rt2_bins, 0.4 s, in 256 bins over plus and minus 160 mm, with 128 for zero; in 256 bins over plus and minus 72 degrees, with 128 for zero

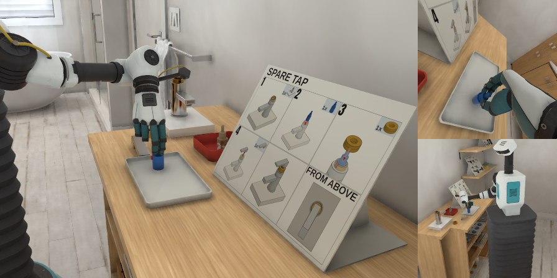R 268 -633 912, 0 0 -100, -60 -80 0, 12, tips 15 32 124, 24 60 126, 7 58 125, -10 40 59, -21 40 53. Base. Camera -375 -1354 1286, 71 61 -34, 65 -76 0

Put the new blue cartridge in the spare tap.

0 131 129 158 128 128 130 254 129 130 127 128 127 127 128 128 128 128 129 127 128 129 127 128 128 128
